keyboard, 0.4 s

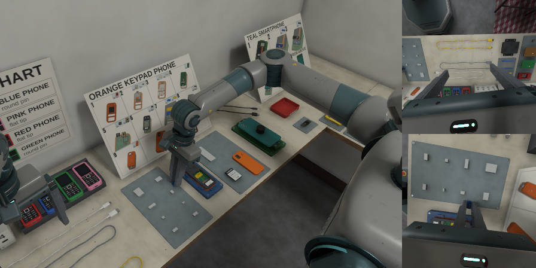R -49 801 652, -12 99 -12, -70 0 72, 15. L -313 590 315, 0 100 0, -63 0 -78, 128. Base. Camera 1616, 3 67 74, 100 -4 0

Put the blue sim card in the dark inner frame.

R> d4 r19 x2
